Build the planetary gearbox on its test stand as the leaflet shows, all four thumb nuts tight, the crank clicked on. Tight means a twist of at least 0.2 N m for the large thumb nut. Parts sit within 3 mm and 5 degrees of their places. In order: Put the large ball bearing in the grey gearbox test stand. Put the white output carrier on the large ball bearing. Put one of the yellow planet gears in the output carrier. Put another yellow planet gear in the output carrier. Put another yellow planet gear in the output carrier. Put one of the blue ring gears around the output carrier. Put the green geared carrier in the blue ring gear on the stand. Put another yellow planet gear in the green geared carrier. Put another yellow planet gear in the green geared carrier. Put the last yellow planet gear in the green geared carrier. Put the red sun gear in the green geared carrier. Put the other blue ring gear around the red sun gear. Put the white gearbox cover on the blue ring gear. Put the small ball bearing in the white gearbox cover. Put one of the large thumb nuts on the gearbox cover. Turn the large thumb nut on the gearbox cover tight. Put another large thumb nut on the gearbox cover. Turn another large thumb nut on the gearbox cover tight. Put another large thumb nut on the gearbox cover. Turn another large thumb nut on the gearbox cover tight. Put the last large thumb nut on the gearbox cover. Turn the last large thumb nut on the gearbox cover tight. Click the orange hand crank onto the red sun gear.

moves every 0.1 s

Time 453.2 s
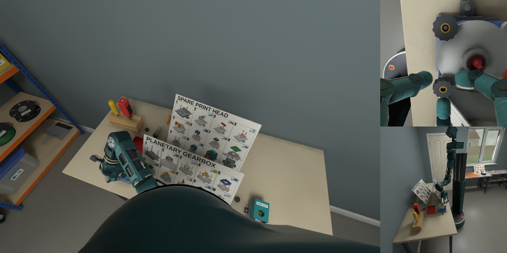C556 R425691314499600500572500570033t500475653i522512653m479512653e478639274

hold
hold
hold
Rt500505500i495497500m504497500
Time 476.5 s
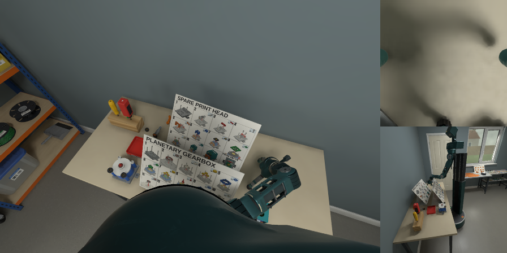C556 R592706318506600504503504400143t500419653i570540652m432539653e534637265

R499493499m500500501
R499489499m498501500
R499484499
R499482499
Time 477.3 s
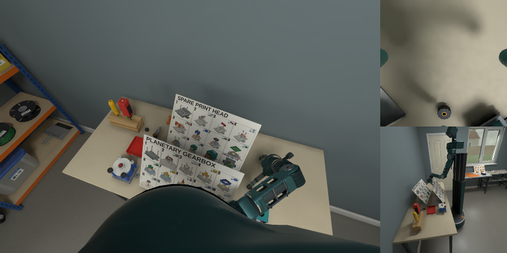C556 R592699318507600504503504400144t500419653i570540652m431540653e532638264

R493499495499500501500t500506500i494497501m503498500
R484497489498500503500t500512500i489494501m508495500
R476495482498501504500t500512500i489494500m509495499
R471493478498501504500t500508500i490494500m508495499
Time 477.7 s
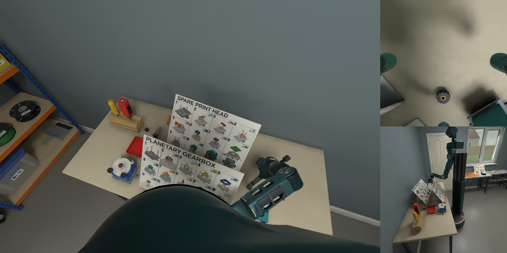C556 R584697312503600502502502400121t500431653i559534653m439535653e527641261

R468496480498501503500t500505500i491495500m509495500
R471500486498501502500t500504500i490494500m510494500
R482507493t500505500i490494500m510494500
R493512498t500507500i490494500m510494500
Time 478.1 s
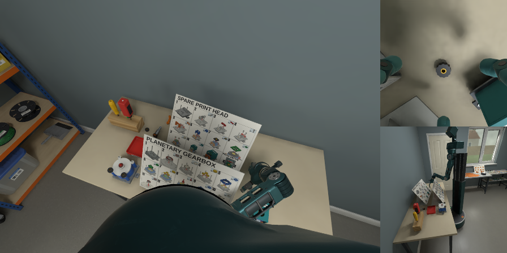C556 R575698307501600500501500400100t500437653i548528653m450529653e518644256

R499510500t500508500i490494500m510494500
R501504500t500508500i490494500m510494500
Rt500508500i490494500m510494500
R500500500t500508500i490494500m510494500
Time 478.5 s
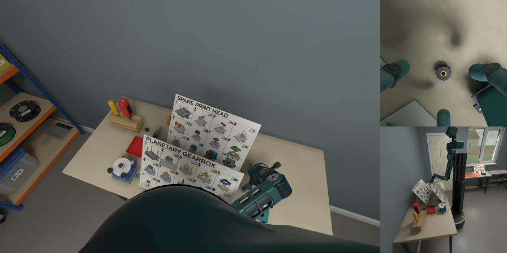C556 R575700307500600500501500400079t500446653i538522653m461523653e518644255

Rt500509500i489494500m511494500
Rt500512500i489494500m511494500
Rt500512500i490494500m511494500
Rt500512500i495497500m505497500
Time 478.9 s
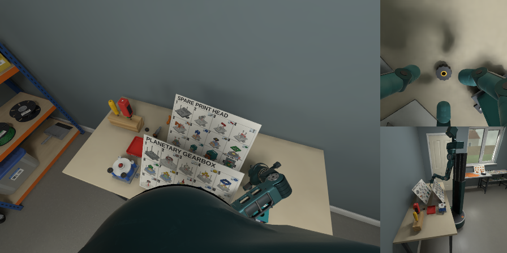C556 R575700307500600500501500400048t500461653i524514653m474515653e518644256

Rt500513500i496498500m505497500
Rt500513500m503498500
Rt500505498i491495497m510494497
Rt500502500i499500500m502499500
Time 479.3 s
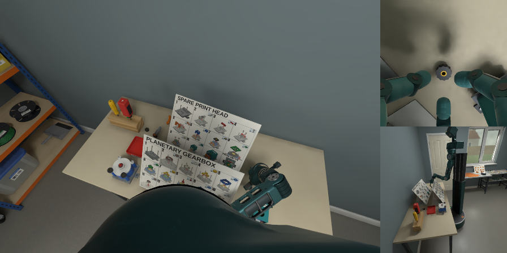C556 R575700307500600500501500400034t500473653i521512652m479512652e518644256

Rt500502500
Rm497502501
hold
hold
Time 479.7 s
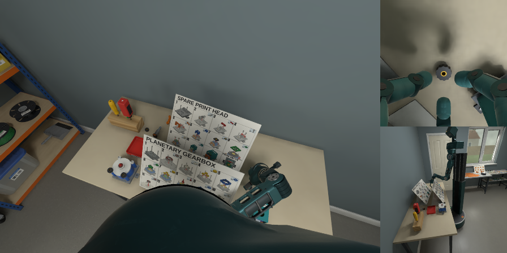C556 R575700307500600500501500400033t500475653i521512653m479512653e518644256

R500509500
R500518500
R500521500
R501519500
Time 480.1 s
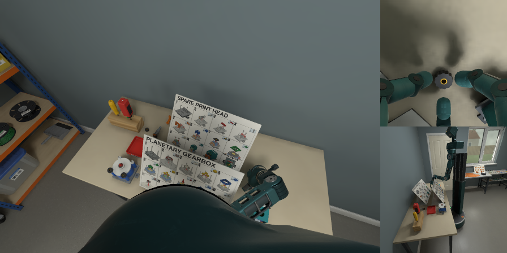C556 R575706307500600500501500400033t500475653i521512653m479512653e518644256

R500514500500500500500
R500510499
hold
hold
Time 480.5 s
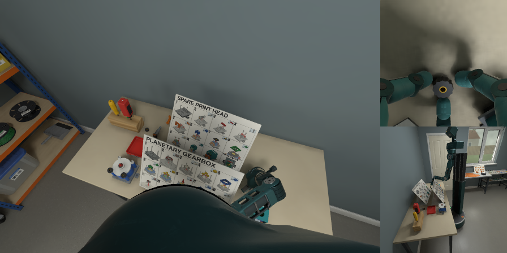C556 R575710307500600500501500400033t500475653i521512653m479512653e519644256

hold
Rt500505500i495497500m504497500
hold
Rt500505500i495497500m504497500
Rt500505500i495497500m505497500
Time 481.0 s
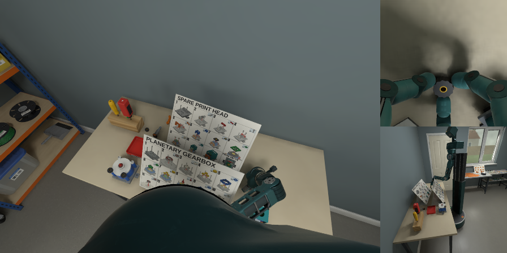C556 R575710307500600500501500400024t500480653i517510653m482510653e519644256

Rt500501499i498499499m501499499
Rt500505497i492496496m507496496
Rt500510495i486492492m513492493
Rt500513494i483490490m517490491
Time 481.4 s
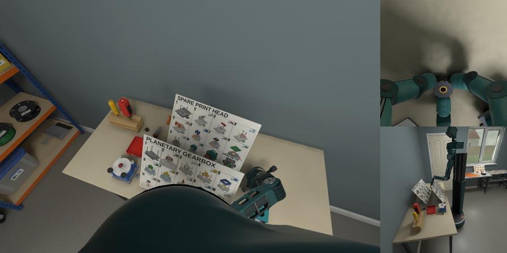C556 R575710307500600500501500400021t500481652i516509652m483510652e519644256

Ri484491491
hold
Rm515491492
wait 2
R500489500
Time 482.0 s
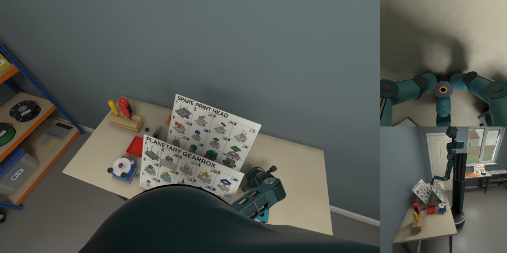C556 R575710307500600500501500400020t500482652i515509652m484509652e519644256

R500477501
R501469504500498500500
R501465509501495500500
R499459519501490500500
